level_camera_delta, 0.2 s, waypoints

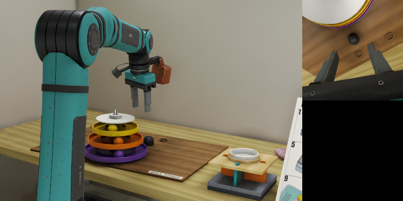R -31 350 1576, 5 99 13, -64 -7 76, 55. Camera 507, 0 21 98, 100 -1 0

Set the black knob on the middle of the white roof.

R515522518492524504500
